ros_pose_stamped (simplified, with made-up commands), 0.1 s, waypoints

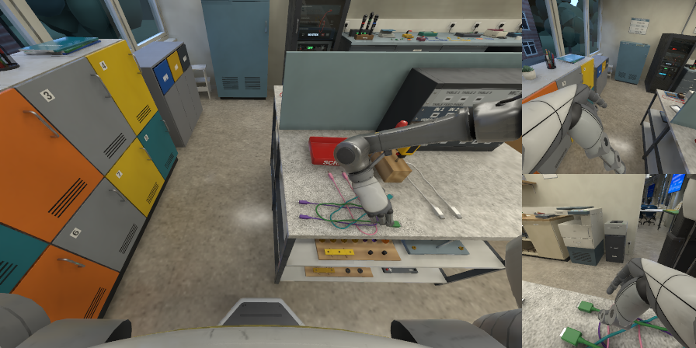R 401 -382 922, -3 -57 -82, -100 5 0, 20, tips 14 26 134, 16 76 135, 7 47 80, -11 43 72. L 417 424 1367, 32 -56 -77, -86 -50 1, 74, tips 9 10 133, 17 -112 134, 6 -47 80, -11 -43 72. Base. Head 0 48. Camera 133 2 1411, 67 0 -74, 0 -100 0
right_pose: {position: {x: 0.4013, y: -0.3821, z: 0.9224}, orientation: {x: 0.657, y: -0.691, z: 0.207, w: 0.219}}
right_gripper: {position: 0.0196}
right_thumb: {thumb_x: 0.0145, thumb_y: 0.0256, thumb_z: 0.1341}
right_index: {index_x: 0.0163, index_y: 0.0759, index_z: 0.1352}
right_middle: {middle_x: 0.0069, middle_y: 0.0469, middle_z: 0.0802}
right_ring: {ring_x: -0.0110, ring_y: 0.0434, ring_z: 0.0716}
left_pose: {position: {x: 0.4170, y: 0.4239, z: 1.3673}, orientation: {x: 0.815, y: -0.468, z: 0.294, w: 0.172}}
left_gripper: {position: 0.0736}
left_thumb: {thumb_x: 0.0087, thumb_y: 0.0101, thumb_z: 0.1330}
left_index: {index_x: 0.0168, index_y: -0.1121, index_z: 0.1342}
left_middle: {middle_x: 0.0064, middle_y: -0.0473, middle_z: 0.0802}
left_ring: {ring_x: -0.0109, ring_y: -0.0432, ring_z: 0.0717}
base: {forward: 0.0000, left: 0.0000, turn_left: 0.000}
head: {pan: 0.001, tilt: 0.836}

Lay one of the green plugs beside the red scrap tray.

right_pose: {position: {x: 0.4032, y: -0.4196, z: 0.9015}, orientation: {x: 0.659, y: -0.689, z: 0.209, w: 0.220}}
right_thumb: {thumb_x: 0.0143, thumb_y: 0.0258, thumb_z: 0.1340}
right_index: {index_x: 0.0165, index_y: 0.0754, index_z: 0.1352}
right_middle: {middle_x: 0.0069, middle_y: 0.0469, middle_z: 0.0810}
right_ring: {ring_x: -0.0102, ring_y: 0.0434, ring_z: 0.0714}
left_pose: {position: {x: 0.4165, y: 0.4223, z: 1.3680}, orientation: {x: 0.814, y: -0.467, z: 0.298, w: 0.173}}
left_gripper: {position: 0.0738}
left_thumb: {thumb_x: 0.0088, thumb_y: 0.0100, thumb_z: 0.1331}
left_index: {index_x: 0.0170, index_y: -0.1124, index_z: 0.1348}
left_middle: {middle_x: 0.0063, middle_y: -0.0470, middle_z: 0.0811}
left_ring: {ring_x: -0.0110, ring_y: -0.0432, ring_z: 0.0716}
base: {forward: -0.0004, left: -0.0006, turn_left: 0.000}
head: {pan: 0.001, tilt: 0.833}
